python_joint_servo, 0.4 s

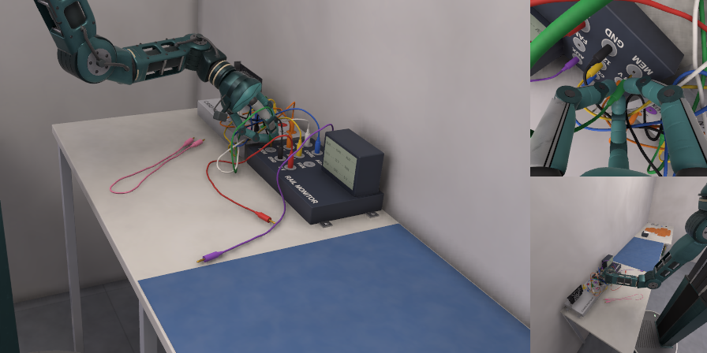R joints 7 15 76 -67 -80 -58, 527 -221 82, 42 -48 -77, 41 86 -32, 10, tips 0 -12 152, 14 8 153, -11 6 152. Torso joints 779. Base. Camera -589 -1072 677, 71 54 -45, 63 -77 6
arm.servo_j([0.129, 0.255, 1.322, -1.168, -1.393, -1.006])
arm.gripper.move(0.010)
arm.move_thumb(0.000, -0.012, 0.152)
arm.move_index(0.014, 0.008, 0.153)
arm.move_middle(-0.011, 0.006, 0.152)
torso.move(0.779)
base.move(0.000, 0.000, 0.000)

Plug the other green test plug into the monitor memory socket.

arm.servo_j([0.127, 0.261, 1.299, -1.171, -1.396, -0.987])
arm.gripper.move(0.000)
arm.move_thumb(0.000, -0.001, 0.147)
arm.move_index(0.000, 0.000, 0.145)
arm.move_middle(0.003, -0.002, 0.143)
